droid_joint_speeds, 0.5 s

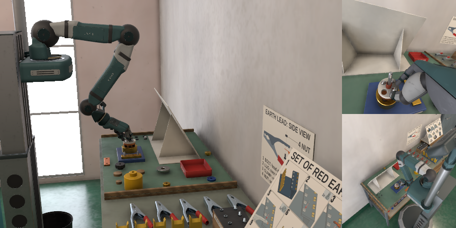R joints 1 87 131 -84 44, 376 27 95, 30 41 -86, 82 -58 1, 10, tips 16 29 124, 15 64 125, 7 44 65. Torso joints 903. Base. Camera 236 -1801 685, 18 95 -25, 98 -19 -1

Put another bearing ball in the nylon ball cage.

[-0.04, -0.37, 0.32, 0.04, -0.07, 0.86, 0.000, -0.007, 0.001, 0.000, 0.005, 0.001, 0.000, -0.002, 0.008, 0.000, 0.000, 0.000, 0.000]
